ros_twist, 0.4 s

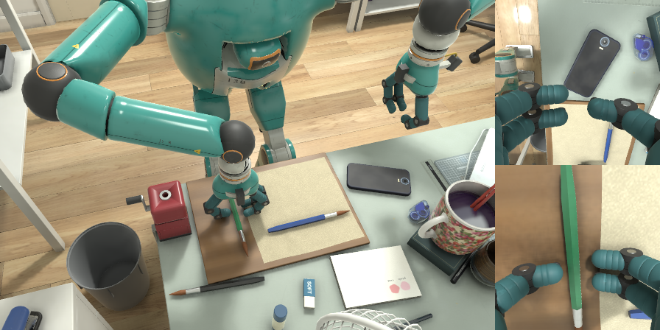R 486 -129 11, -1 0 -100, -1 100 0, 24, tips 0 -21 130, 12 20 130, -12 20 130. L 446 221 179, 0 1 -100, 100 1 0, 16, tips 0 17 129, 12 -16 130, -12 -16 130. Base. Camera 931 -219 767, -59 15 -79, 25 97 0

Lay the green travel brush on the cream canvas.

right_twist: {linear: {x: 0.000, y: 0.000, z: -0.012}, angular: {x: 0.00, y: 0.00, z: 0.00}}
right_gripper: {position: 0.024}
right_thumb: {thumb_x: 0.000, thumb_y: 0.000, thumb_z: 0.000}
right_index: {index_x: 0.000, index_y: 0.000, index_z: 0.000}
right_middle: {middle_x: 0.000, middle_y: 0.000, middle_z: 0.000}
left_twist: {linear: {x: 0.000, y: 0.000, z: 0.000}, angular: {x: 0.00, y: 0.00, z: 0.00}}
left_gripper: {position: 0.015}
left_thumb: {thumb_x: 0.000, thumb_y: 0.000, thumb_z: 0.000}
left_index: {index_x: 0.000, index_y: 0.000, index_z: 0.000}
left_middle: {middle_x: 0.000, middle_y: 0.000, middle_z: 0.000}
cmd_vel: {linear: {x: 0.000, y: 0.000}, angular: {z: 0.000}}
